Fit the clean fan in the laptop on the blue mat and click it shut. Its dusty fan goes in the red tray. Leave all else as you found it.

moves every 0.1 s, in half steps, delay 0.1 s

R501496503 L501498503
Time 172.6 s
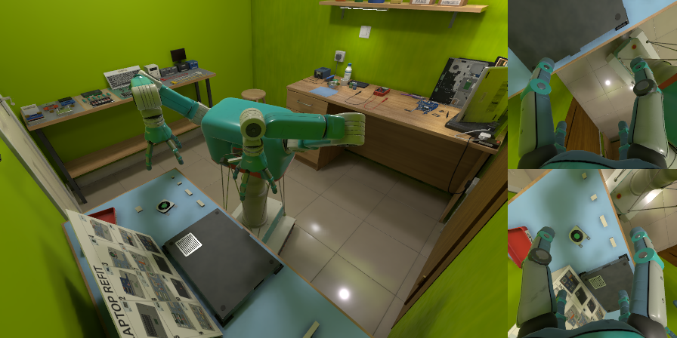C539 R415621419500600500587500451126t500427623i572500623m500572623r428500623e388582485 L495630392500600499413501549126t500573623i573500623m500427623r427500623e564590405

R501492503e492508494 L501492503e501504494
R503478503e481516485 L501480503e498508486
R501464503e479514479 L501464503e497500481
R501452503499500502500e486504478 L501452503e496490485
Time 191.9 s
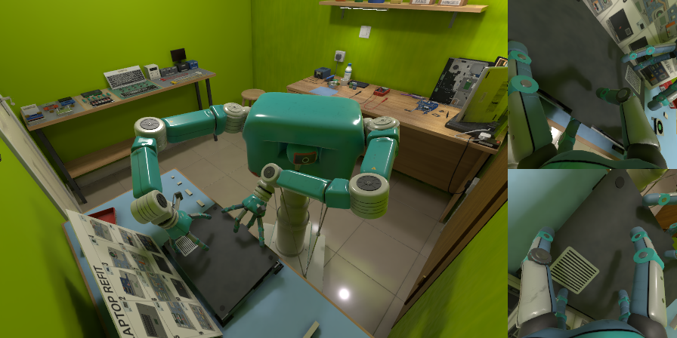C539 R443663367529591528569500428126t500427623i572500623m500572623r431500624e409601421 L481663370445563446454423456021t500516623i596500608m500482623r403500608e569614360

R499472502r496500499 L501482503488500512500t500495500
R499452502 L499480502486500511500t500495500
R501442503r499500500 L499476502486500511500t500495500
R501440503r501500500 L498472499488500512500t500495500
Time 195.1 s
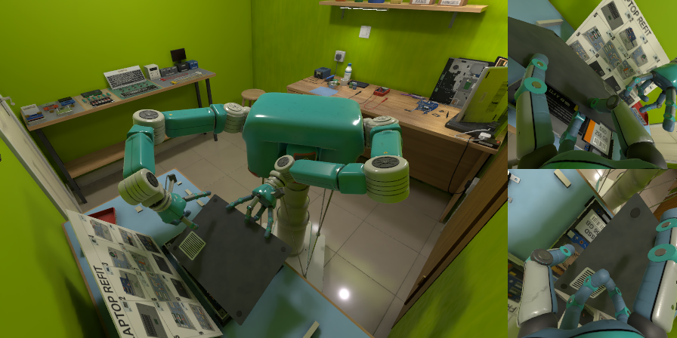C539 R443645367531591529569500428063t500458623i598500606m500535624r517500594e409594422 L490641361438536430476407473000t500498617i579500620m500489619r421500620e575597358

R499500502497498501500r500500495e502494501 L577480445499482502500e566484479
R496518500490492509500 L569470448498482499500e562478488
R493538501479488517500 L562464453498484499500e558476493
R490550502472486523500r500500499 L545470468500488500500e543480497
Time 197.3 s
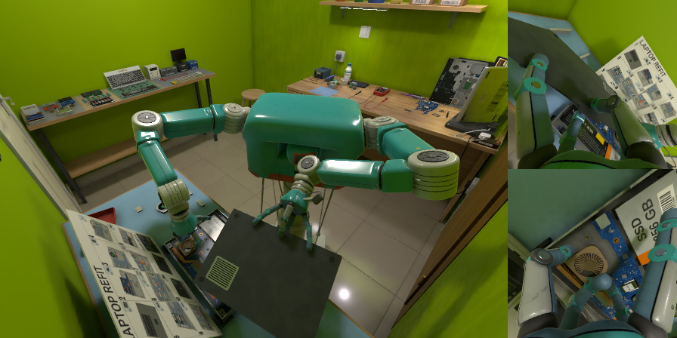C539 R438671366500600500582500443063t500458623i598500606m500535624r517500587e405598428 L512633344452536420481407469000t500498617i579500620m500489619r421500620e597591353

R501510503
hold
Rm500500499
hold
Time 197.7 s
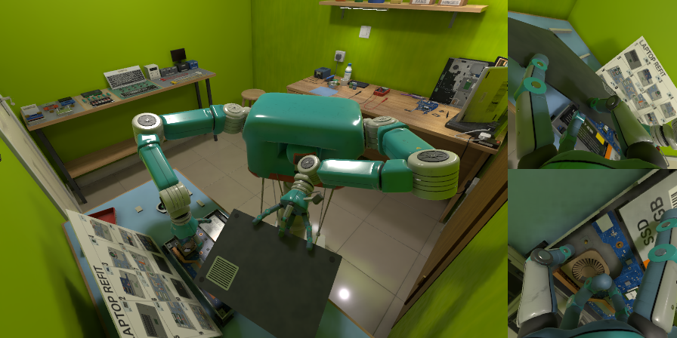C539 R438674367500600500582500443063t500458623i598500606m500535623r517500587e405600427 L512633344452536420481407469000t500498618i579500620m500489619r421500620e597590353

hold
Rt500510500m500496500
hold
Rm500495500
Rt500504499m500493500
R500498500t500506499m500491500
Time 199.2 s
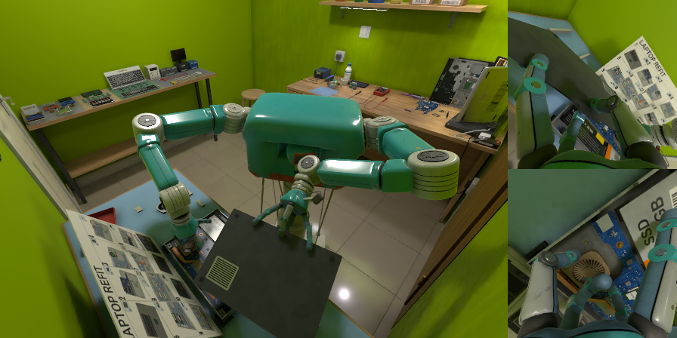C539 R438674367500600500582500443052t500468623i598500606m500534623r517500587e405600427 L512633345452536420481407469000t500498618i579500620m500489619r421500620e597590353

R498442504499502502500e501470507
R489422510e497456521
R458436536499504502500
R424466562499508502500
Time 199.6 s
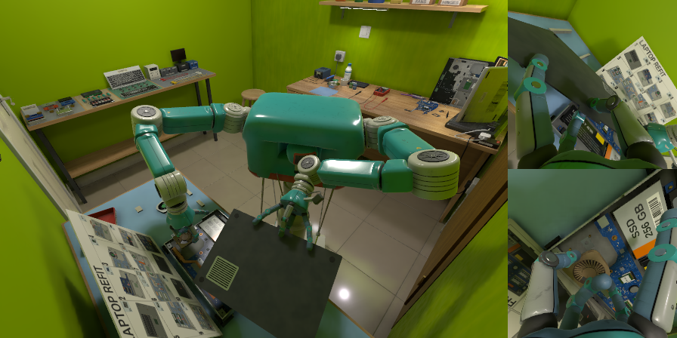C539 R437664367499600500582500442052t500469623i598500606m500535623r517500587e404594430 L512633344452536420481407469000t500498618i579500620m500489619r421500620e597590353

R406486578499508502500
R401494580497508501500
R403496579497510501500
R401498579499510502500
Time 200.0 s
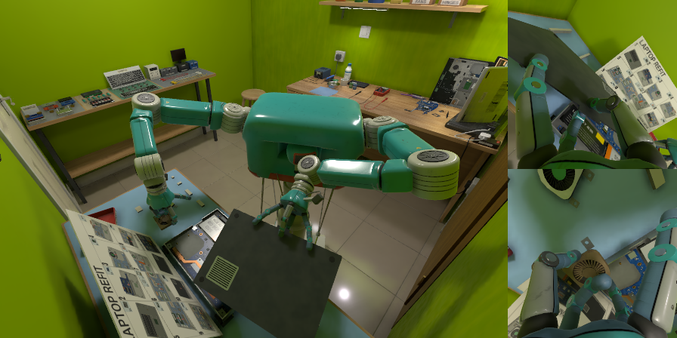C539 R415659385498600498577500436052t500469623i598500606m500535623r517500587e398591451 L512633344452536420481407469000t500498618i579500620m500489619r421500620e597590353

R397498570499510502500
R389500558499512502500
R384502529498512504500
R380506499498512504500
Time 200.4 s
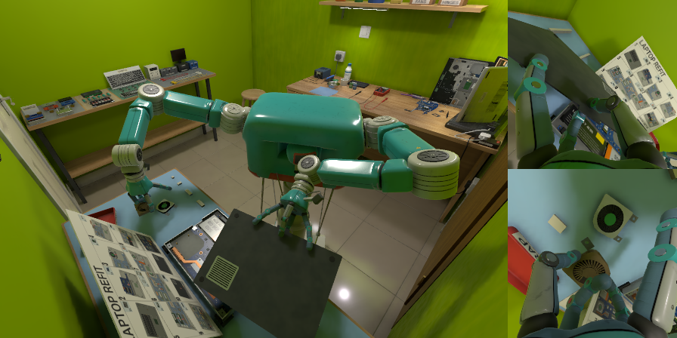C539 R391660399497600498571501430052t500469623i598500606m500535623r517500587e397590470 L512633345452536420481407469000t500498618i579500620m500489619r421500620e597590353

R382508469498512504500e496512450
R390508447497510501500
R403506437497508503500
R414508442498508504500
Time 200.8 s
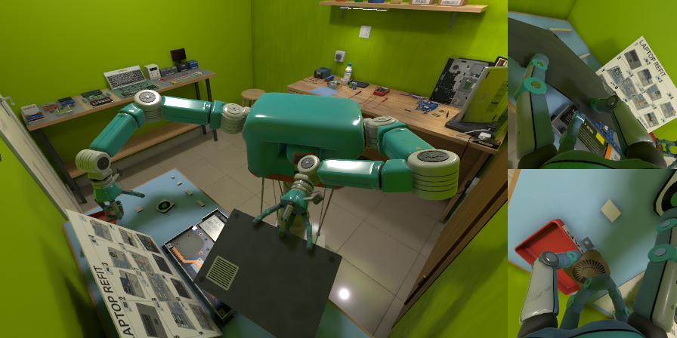C539 R366662391496600496566500425052t500469623i598500606m500535623r517500587e396593461 L512633344452536420481407469000t500498618i579500620m500489619r421500620e597590353

R441504456499506502500 Lm500537460
R466502474499504502500
R486498487
R497496497
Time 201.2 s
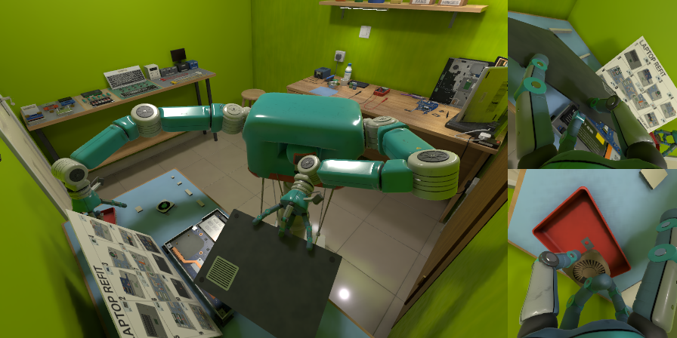C539 R354663383495600496563500422052t500469623i598500606m500535623r517500587e398599445 L512633344452536420481407469000t500498618i579500620m500489619r421500620e597590353

hold
hold
hold
hold
R502520514
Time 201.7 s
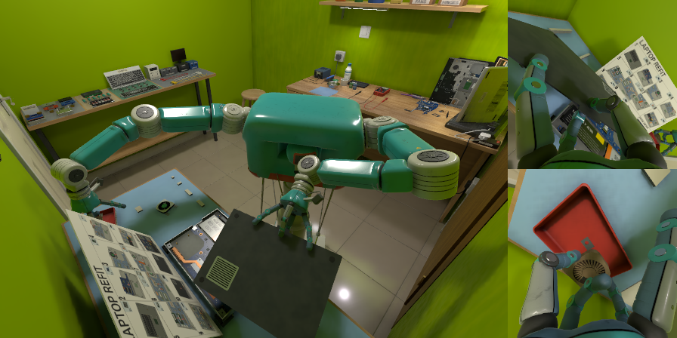C539 R354663383494600496563501422052t500469623i598500606m500535623r517500587e398599444 L512633344452536420481407469000t500498618i579500620m500489619r421500620e597590353

R505544524498500499500
R503548519
R501540507
R503526499
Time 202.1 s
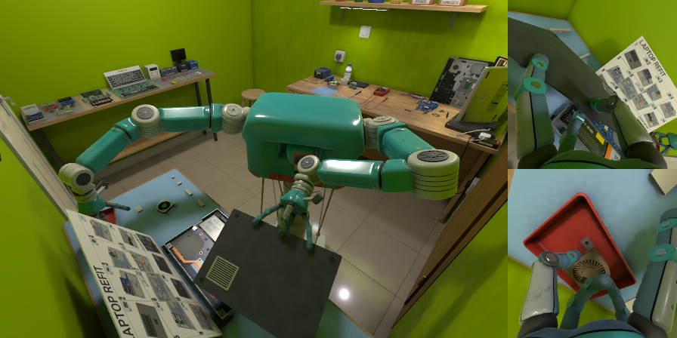C539 R354670386494600496562500422052t500469623i598500606m500535623r517500587e397602447 L512633345452536420481407469000t500498618i579500620m500489619r421500620e597590353

R502512501
hold
hold
hold
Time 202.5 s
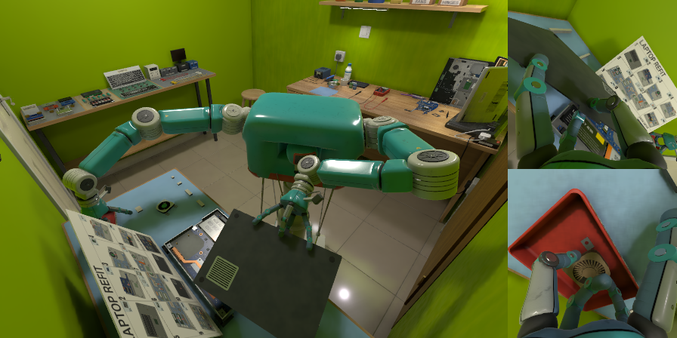C539 R355675386494600495563500422052t500469623i598500606m500535623r517500587e397603447 L512633345452536420481407469000t500498618i579500620m500489619r421500620e597590353

R499498502t500489500m500506500
Rt500480499m500510500
Rt500474497m500514500
Rt500490499m500507500
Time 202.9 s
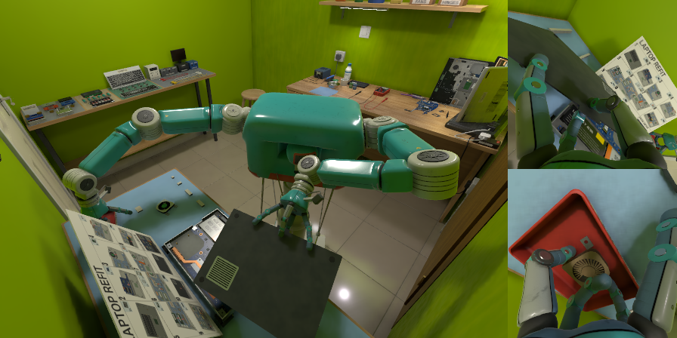C539 R355675386494600495563500422071t500456623i598500606m500540624r517500587e397604447 L512633344452536420481407469000t500498618i579500620m500489619r421500620e597590353

Rt500504501m500499500
Rt500511502
hold
hold
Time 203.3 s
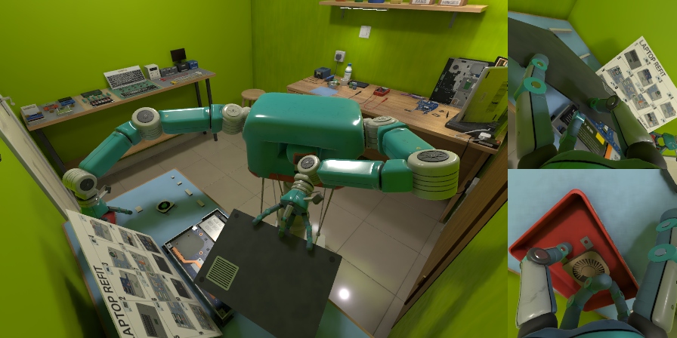C539 R355675386494600495563500422076t500454623i598500606m500543624r517500587e397604447 L512633344452536420481407469000t500498618i579500620m500489619r421500620e597590353

Rt500502500
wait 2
R501458503
R505422504500506500500e501460512
R521428512497530497500
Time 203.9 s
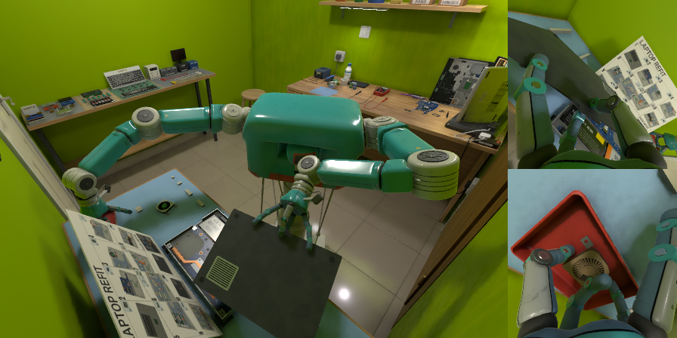C539 R354672386494600496563500422070t500458623i598500606m500542624r517500587e397602447 L512633344452536420481407469000t500498618i579500620m500489619r421500620e597591353

R539458522496558494500
R547484528495574491500
R551496529493580490500
R552502530493582490500
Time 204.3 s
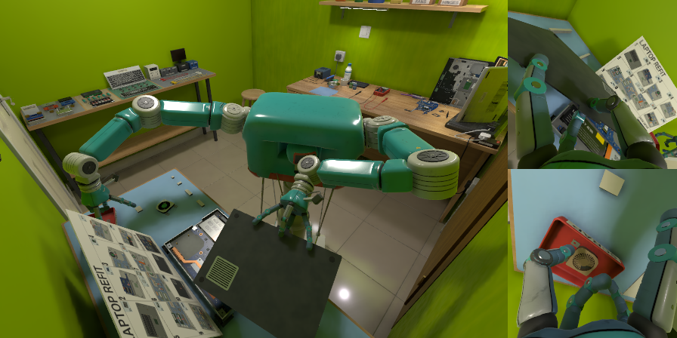C539 R362662390496600494529496404070t500458623i598500606m500542624r517500587e396595456 L512633344452536420481407469000t500498618i579500620m500489619r421500620e597590353

R552502530496582489500
R552502530496584489500
R553504528493584490500
R552504530493582490500
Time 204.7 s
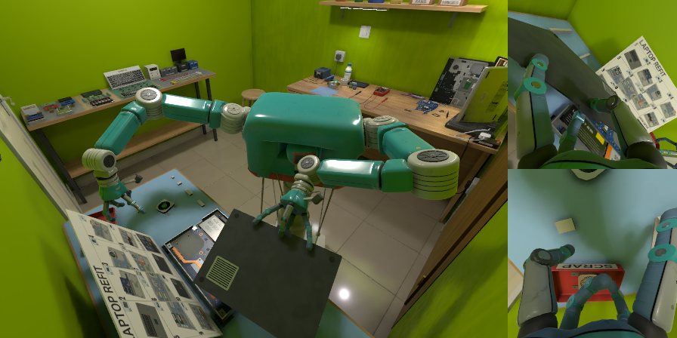C539 R372663395498600492475492404070t500458623i598500606m500542624r517500587e396592467 L512633345452536420481407469000t500498618i579500620m500489619r421500620e597590353

R552502530496582489500
R553502528496582489500
R552502530493584490500
R552502530493584490500
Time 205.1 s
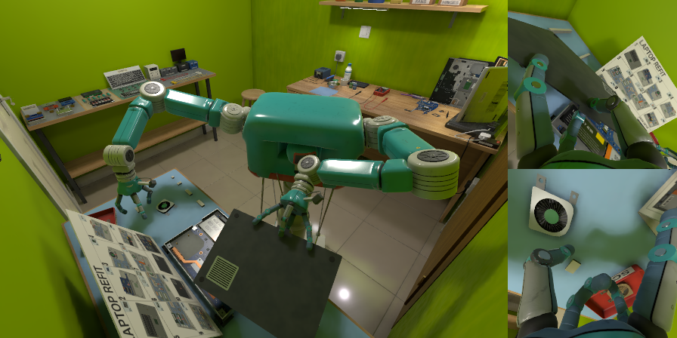C539 R384664401499599489422492437070t500458623i598500606m500542624r517500587e397589476 L512633345452536420481407469000t500498618i579500620m500489619r421500620e597590353

R551502529495582491500
R548504526495578491500 Lt500480481m500537459
R544502524495570491500
R533500519496550494500
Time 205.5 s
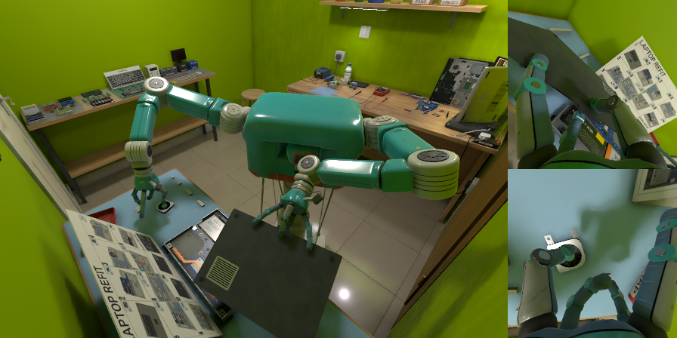C539 R396666407496599485400496502070t500458623i598500606m500542624r517500587e399587483 L512633344452536420481407469000t500498618i579500620m500489619r421500620e597590353

R519500511497532497500
R508500506499516497500
hold
hold
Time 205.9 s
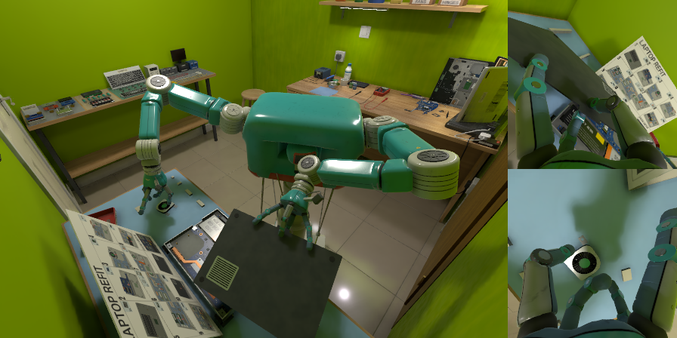C539 R401666410495599485404500529070t500458623i598500606m500542624r517500587e400587486 L512633344452536420481407469000t500498618i579500620m500489619r421500620e597590353

hold
hold
R501520507
R503540512
R502542510
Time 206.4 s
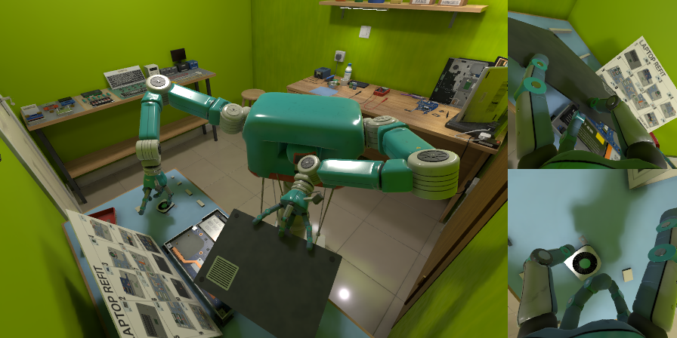C539 R401667410495599484404500529070t500458623i598500606m500542624r517500587e400587485 L512633345452536420481407469000t500498618i579500620m500489619r421500620e597590353

R502530505500502500500
R501520503
R499512502
hold
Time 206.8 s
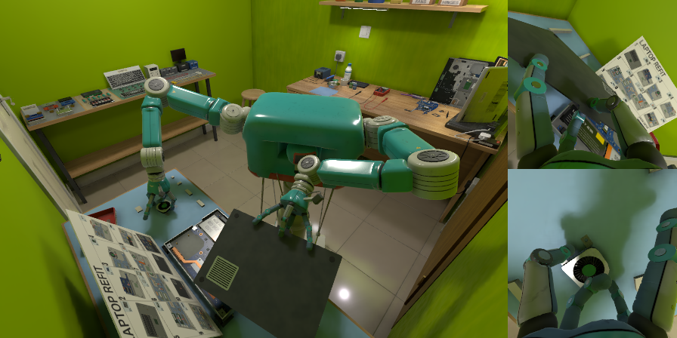C539 R401676412495599485405500530070t500458623i598500606m500542624r517500587e399588483 L512633345452536420481407469000t500498618i579500620m500489619r421500620e597590353

hold
Rm500499499
hold
Rt500509500m500496499
Rt500510500m500490500
hold
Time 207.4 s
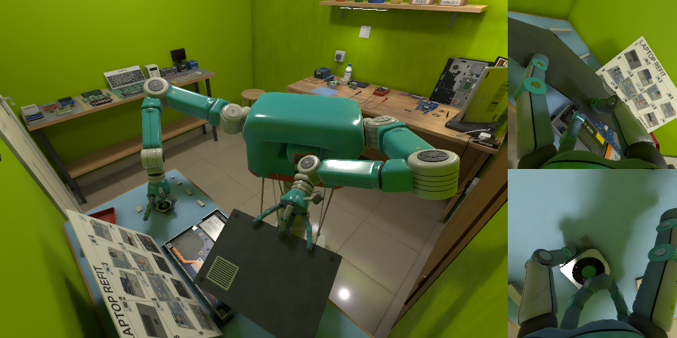C539 R401677412495599485405500530063t500463623i598500606m500539623r517500587e399588483 L512633345452536420481407469000t500498618i579500620m500489619r421500620e597590353

hold
Rt500503499m500494500
Rt500505499m500491500
Rt500507498m500488499
R502498501t500509498m500486498
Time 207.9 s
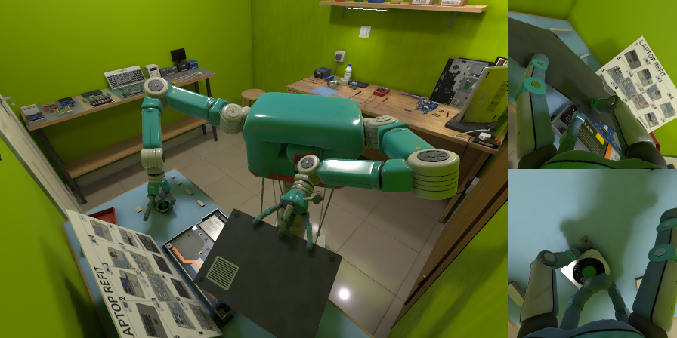C539 R401677412495599485405500530054t500467623i598500606m500534624r517500587e399588483 L512633345452536420481407469000t500498618i579500620m500489619r421500620e597590353

Rt500510497m500484496
Rt500512497m500483495
hold
hold
R501466503
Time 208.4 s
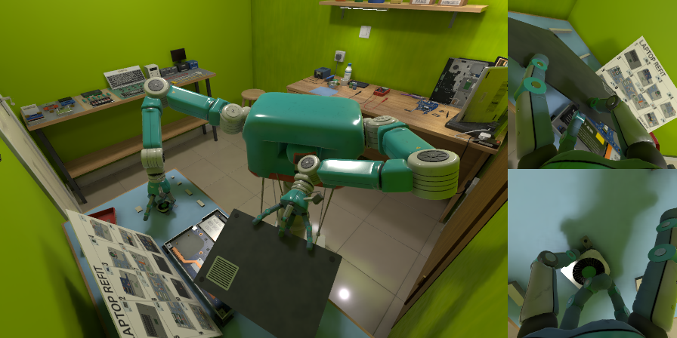C539 R401676412495599485405500530052t500468623i598500606m500533624r517500587e399588483 L512633345452536420481407469000t500498618i579500620m500489619r421500620e597590353

R503434499500496500500
R509426489500480500500
R519440478500462500500
R528466467500444500500
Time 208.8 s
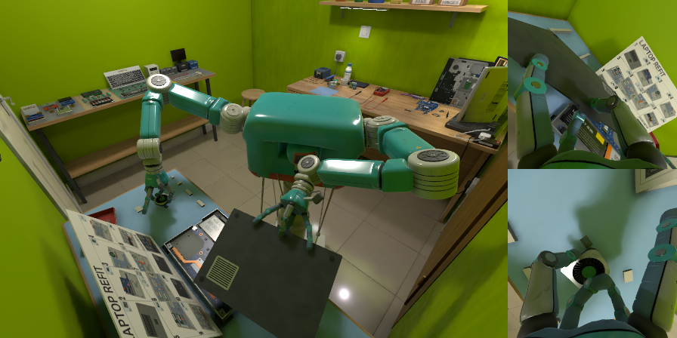C539 R403664410497599485402500519052t500468623i598500606m500533624r517500587e400586486 L512633345452536420481407469000t500498618i579500620m500489619r421500620e597590353

R538488458500428500500
R543496453500420500500
R542498451500420500500
R541498453500420500500
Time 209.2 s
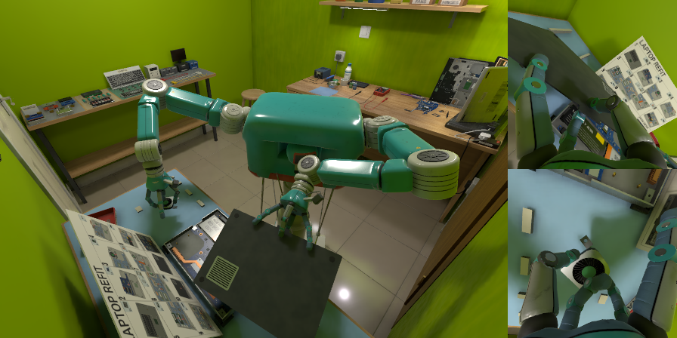C539 R411662400505599486406500465052t500468623i598500606m500533624r517500587e398588478 L512633345452536420481407469000t500498618i579500620m500489619r421500620e597590353

R541496453498420499500
R543496453498420499500e496510435
R543498453499420502500
R541498453499420502500
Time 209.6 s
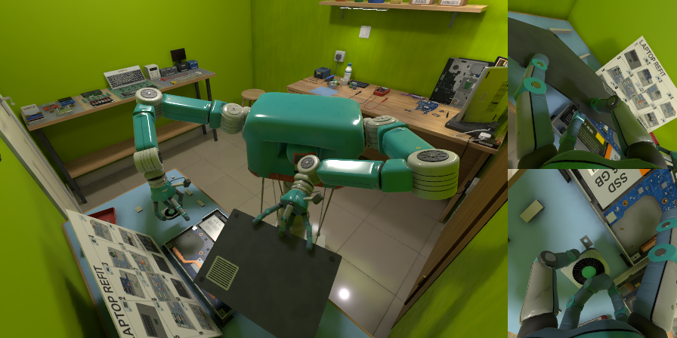C539 R421662389514599491443500418052t500468623i598500606m500533624r517500587e396591464 L512633345452536420481407469000t500498618i579500620m500489619r421500620e597590353

R542498451498420499500
R544496452498420499500
R543496453500420500500
R543496453499420502500e522514420
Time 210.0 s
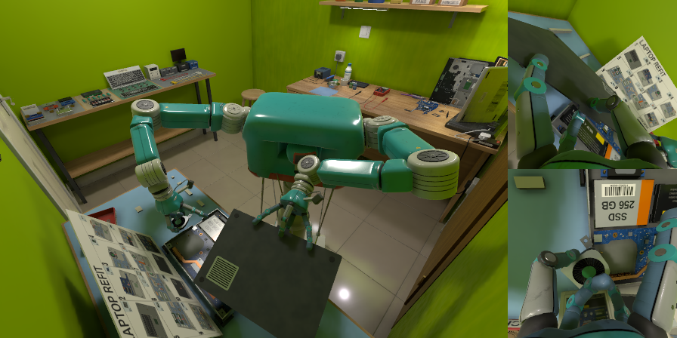C539 R430662379517599500501500400052t500468623i598500606m500533624r517500587e397595448 L512633344452536420481407469000t500498618i579500620m500489619r421500620e597590353

R543498453497420501500e527510425
R538498454498420499500e530514428
R531502455500422500500e533518431
R512512464500432500500e527514449
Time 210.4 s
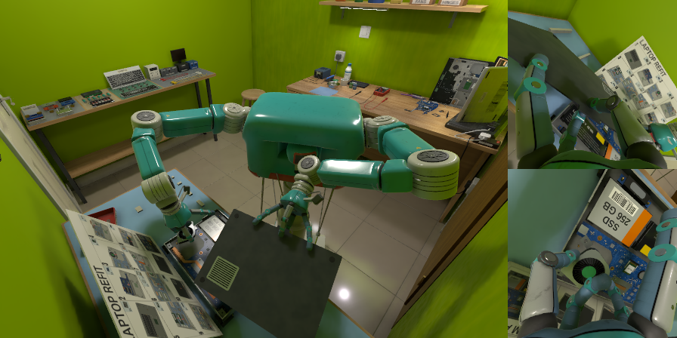C539 R439662368514599510558500419052t500468623i598500606m500533624r517500587e403599431 L512633344452536420481407469000t500498618i579500620m500489619r421500620e596590353

R495522478498446499500
R491520490498470499500
R496516498
R499508502
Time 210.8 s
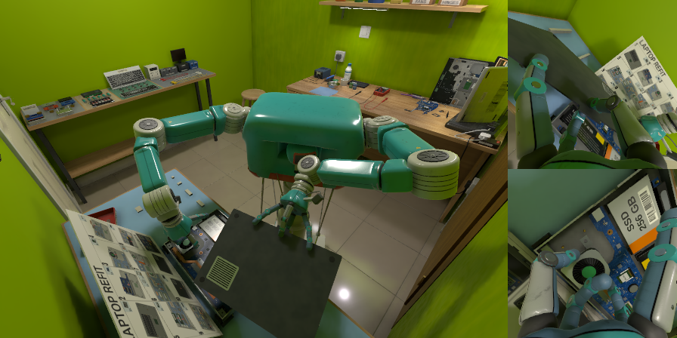C539 R438667364510598514581500442052t500468623i598500606m500533624r517500587e407602423 L512633345452536420481407469000t500498618i579500620m500489619r421500620e597590353

hold
hold
hold
hold
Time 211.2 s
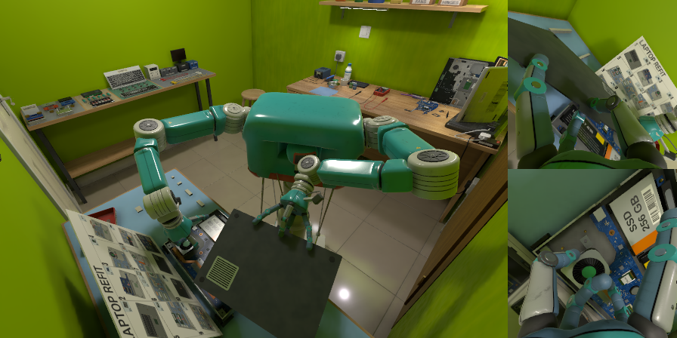C539 R438668364510599514581500442052t500468623i598500606m500533624r517500587e407603423 L512633344452536420481407469000t500498618i579500620m500489619r421500620e597590353

R500502509497500501500
R499508517497500503500
R499512517
R500510511497500501500
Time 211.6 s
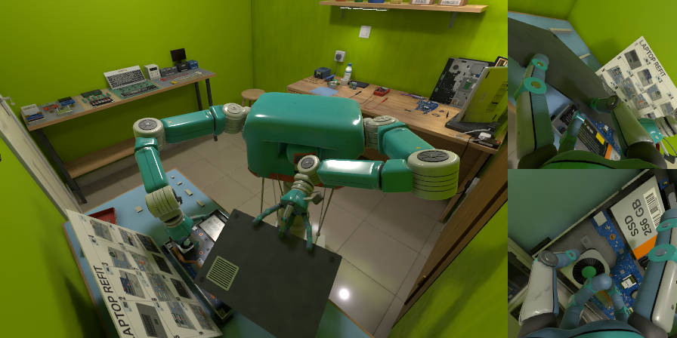C539 R438669366509599512581500442052t500468623i598500606m500533624r517500587e406603425 L512633345452536420481407469000t500498618i579500620m500489619r421500620e597590353

R500510504
R501510503
R501510503
R499508502
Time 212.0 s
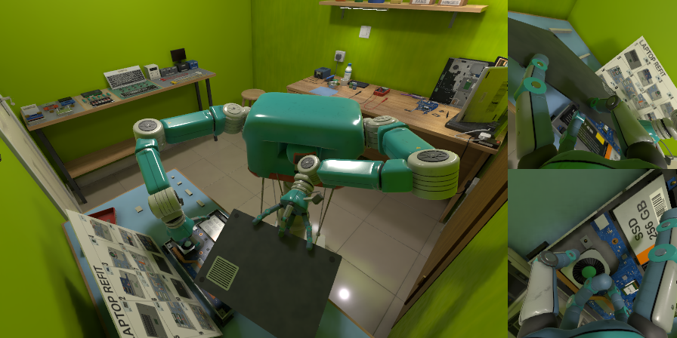C539 R438672366509599511581499442052t500468623i598500606m500533624r517500587e405604426 L512633344452536420481407469000t500498618i579500620m500489619r421500620e597590353

R499506502
hold
R501500503
Lm500537458
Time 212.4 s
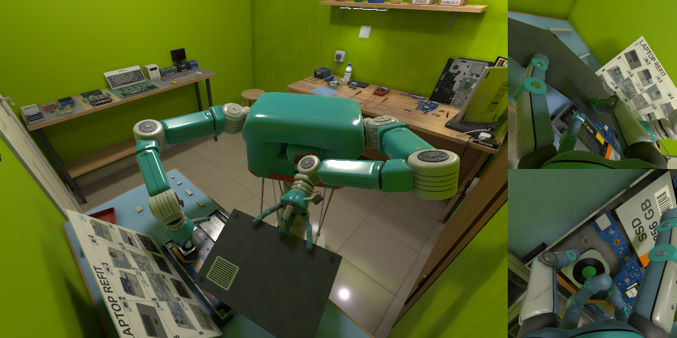C539 R438674366509599511581499442052t500468623i598500606m500534624r517500587e405605425 L512633344452536420481407469000t500498618i579500620m500489619r421500620e597590353

hold
hold
Rt500489500m500506500
Rt500483499m500509500
Rt500479498m500511500
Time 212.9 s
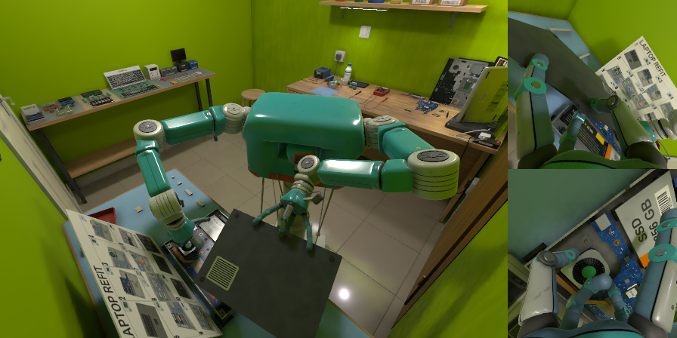C539 R438674366509599511581499442058t500463623i598500606m500535624r517500587e405605425 L512633344452536420481407469000t500498618i579500620m500489619r421500620e597590353

Rt500495499m500505500
Rt500507500m500500499
Rt500511501m500497499
Rm500496499
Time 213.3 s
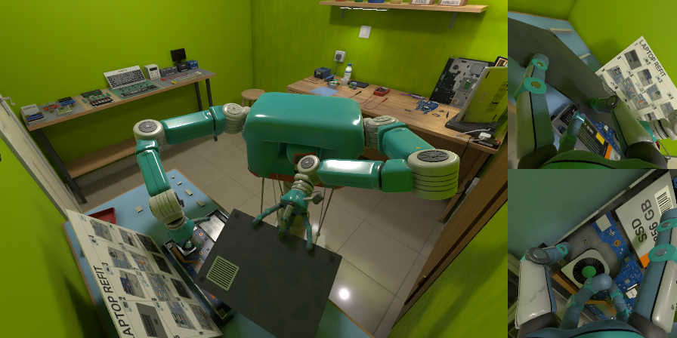C539 R438674366509599511581499442070t500456623i598500606m500540624r517500587e405605426 L512633344452536420481407469000t500498618i579500620m500489619r421500620e597590353

Rt500504500m500498500
Rt500502500
Rm500501500
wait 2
R500472500
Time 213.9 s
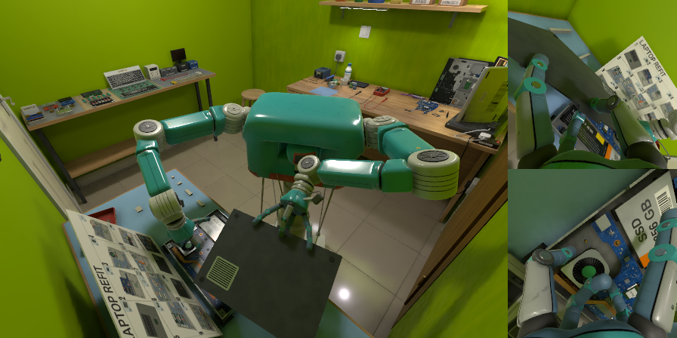C539 R438674366509599511581499442063t500462623i598500606m500538623r517500587e405605425 L512633344452536420481407469000t500498618i579500620m500489619r421500620e597590353

R502446501503500499500
R505424502507504494500
R510410502514510489500 L496498505
R514408502523518482500e515468485 L476512520499506502500
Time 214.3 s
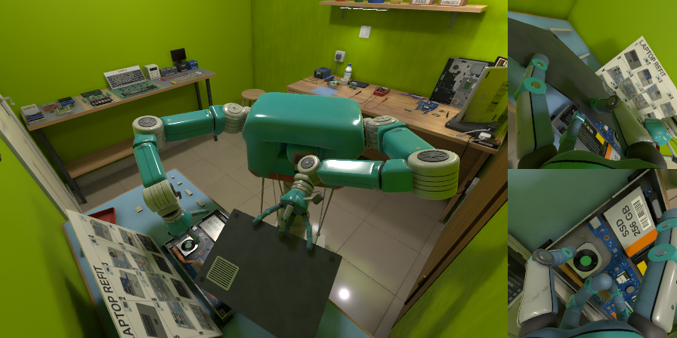C539 R439662366512598515580499440063t500462623i598500606m500538623r517500587e406601426 L512633345452536420481407469000t500498618i579500620m500489619r421500620e597590353

R518414504528522477500 L452526538499514502500
R514436502523518482500 L435532552497518501500e435524508
R507464503514512489500 L428528558497518501500
R505484504 L424526562499518502500
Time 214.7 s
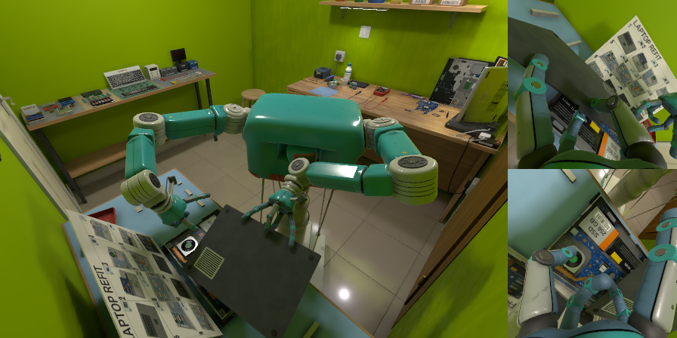C539 R442646367529591529571500429063t500462623i598500606m500538623r517500587e409596422 L500639353444535425479406472000t500498618i579500620m500489619r421500620e588595354

R502494501 L425520561499518502500e431524522
R500496500500500500500 L426514559499520502500e439514523
Re501504498 L432514555500518500500e447516525
L460516535500510500500e467518514
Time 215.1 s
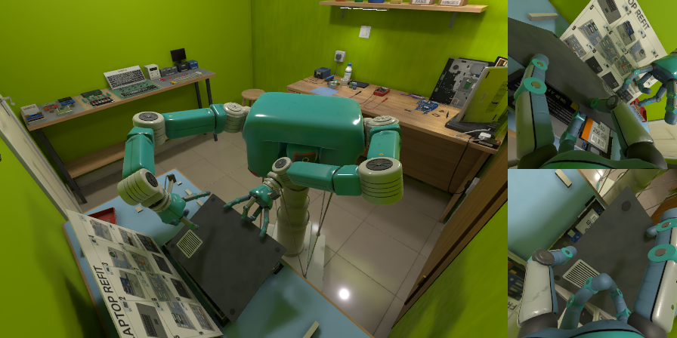C539 R442644367530591529570500428063t500462623i598500606m500538623r517500587e409595422 L483644366434535434475406475000t500498618i579500620m500489619r421500620e572599359

L488512512e489512504
L499504502
hold
hold
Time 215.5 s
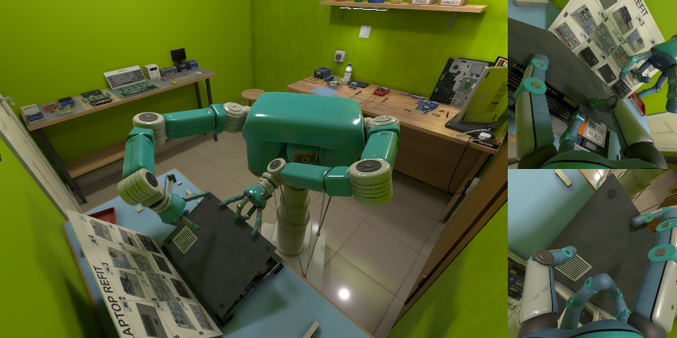C539 R442645367530591529570500428063t500462623i598500606m500538623r517500587e409596422 L480647369432535435475406475000t500498618i579500620m500489619r421500620e568602361

hold
hold
hold
Rt500494500i477500514m500507500r489500516 L501508503500500500500
